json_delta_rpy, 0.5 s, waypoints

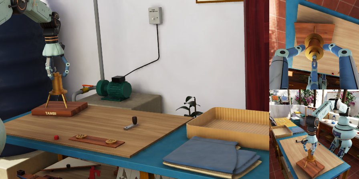R 622 246 870, 0 0 -100, -25 -97 1, 58, tips 0 -37 147, 33 17 147, -31 20 147. Base. Camera -817 -1232 1244, 79 57 -23, 57 -82 -8

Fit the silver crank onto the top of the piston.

{"arm": {"position": {"x": -1.8, "y": -1.3, "z": 48.3}, "rotation": {"roll": 0.0, "pitch": -0.1, "yaw": 1.0}, "grip": 0.23, "thumb": {"thumb_x": 0.0, "thumb_y": 13.2, "thumb_z": -0.1}, "index": {"index_x": -12.2, "index_y": -5.4, "index_z": 0.2}, "middle": {"middle_x": 9.6, "middle_y": -7.4, "middle_z": 0.0}}, "base": {"forward": 0.1, "left": 0.0, "turn_left": 0.0}}
